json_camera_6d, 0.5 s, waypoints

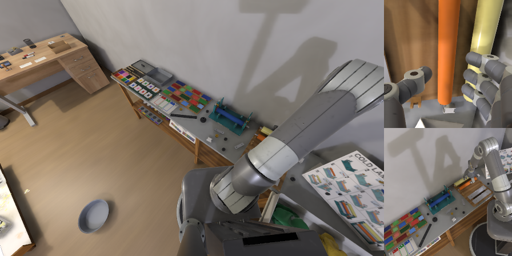R 602 94 878, 13 39 91, 62 -75 24, 51, tips 0 -38 175, 30 36 178, 0 36 178, -30 36 178. Base. Camera 897, 0 -54 -84
{"arm": {"position": [0.602, 0.094, 0.878], "rotation": [-0.778, -0.531, 0.335, 0.615, -0.752, 0.237], "gripper": 0.051, "thumb": [0.000, -0.038, 0.175], "index": [0.030, 0.036, 0.178], "middle": [0.000, 0.036, 0.178], "ring": [-0.030, 0.036, 0.178]}, "base": [0.000, 0.000, 0.000]}

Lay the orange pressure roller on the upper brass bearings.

{"arm": {"position": [0.609, 0.123, 0.940], "rotation": [-0.778, -0.531, 0.335, 0.615, -0.752, 0.237], "gripper": 0.052, "thumb": [0.000, -0.039, 0.176], "index": [0.030, 0.037, 0.178], "middle": [0.000, 0.037, 0.178], "ring": [-0.030, 0.037, 0.178]}, "base": [0.000, 0.000, 0.000]}
